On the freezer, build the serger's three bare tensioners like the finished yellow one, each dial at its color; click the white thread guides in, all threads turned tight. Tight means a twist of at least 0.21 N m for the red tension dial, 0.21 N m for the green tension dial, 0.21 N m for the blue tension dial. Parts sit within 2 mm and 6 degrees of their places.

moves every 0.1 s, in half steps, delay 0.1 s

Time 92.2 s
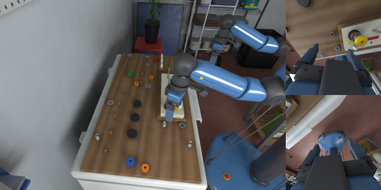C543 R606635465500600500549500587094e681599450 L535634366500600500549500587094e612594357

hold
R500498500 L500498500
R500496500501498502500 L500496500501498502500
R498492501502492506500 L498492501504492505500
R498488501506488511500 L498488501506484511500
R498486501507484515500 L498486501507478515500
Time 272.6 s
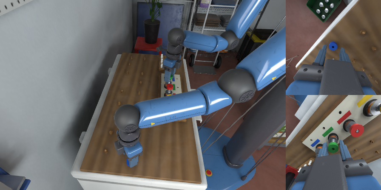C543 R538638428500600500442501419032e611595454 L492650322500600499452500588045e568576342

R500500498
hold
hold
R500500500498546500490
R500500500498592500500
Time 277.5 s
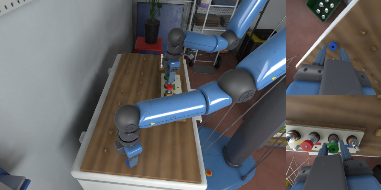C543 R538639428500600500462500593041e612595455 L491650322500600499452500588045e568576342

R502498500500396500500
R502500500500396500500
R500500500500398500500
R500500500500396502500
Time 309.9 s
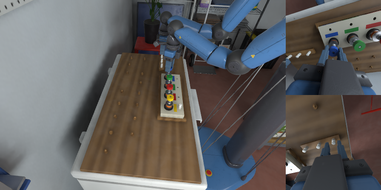C543 R537648513500600500521500598027e608593477 L540637447500600500451500413031e594586389

hold
hold
hold
L502498500500494500500
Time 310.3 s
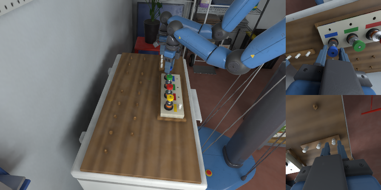C543 R536648513500600500521500598027e608593477 L539637447500600500451500413041e594586389

L504498500500456502500
L502500500500418502500
L502500500500400500500
L500500500500398500500
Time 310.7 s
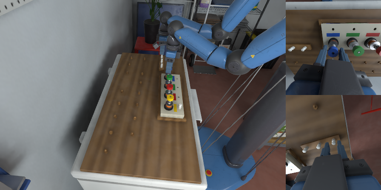C543 R537648513500600500521500598027e608593477 L540637447500600500490500400041e595586389

L500500500500396500500
L500500500500396500500
L500500498500396500500
L500500498500396500500
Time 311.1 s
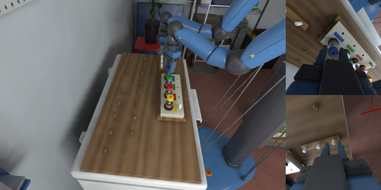C543 R536648513500600500521500598027e608593477 L540637447500600500556500417041e594586389

L500500500500398500500
L500500500500398502500
L500500500500396502500
L502500500500396500500
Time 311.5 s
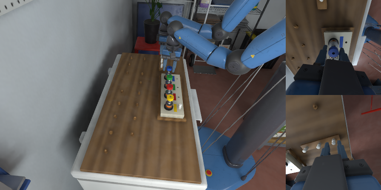C543 R536648513500600500521500598027e608593477 L540637447500600500600500490041e595586389

L502500500500396500500
L500500500500398500500
L500500500500398500500
L500500500500396500500
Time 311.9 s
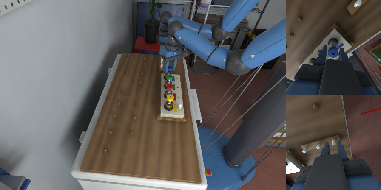C543 R536648513500600500521500598027e608593477 L540638447500600499583500555041e595586389

L500500500500396500500
L500498500500396500500
L500498500500396502500
L500500500500396502500
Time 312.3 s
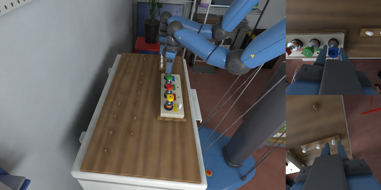C543 R536648513500600500521500598027e608593477 L540638447500600499520501598041e594586389

L500502500502398500500
L500500498502398500500
L502500498500396500500
L502500500500396500500
